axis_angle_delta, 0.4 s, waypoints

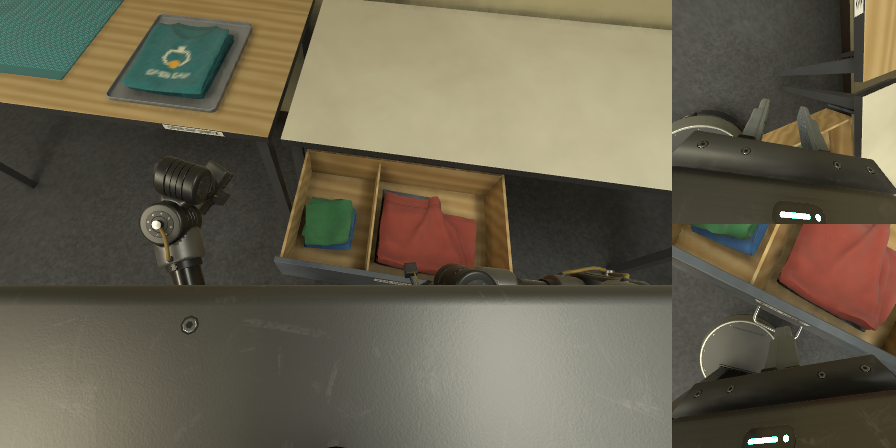R 242 -160 162, 43 6 -90, 46 -87 16, 0. L 477 287 239, 42 7 -91, 75 -58 30, 40. Base. Head 0 66. Camera 109 0 867, 41 0 -91, 0 -100 0

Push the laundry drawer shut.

right position: -0.3 0.4 -5.5; rotation: 0.53 0.84 -0.06 1.0
left position: 0.0 0.0 0.0
base: 0.0 0.0 0.0
head: 0.1 -0.1
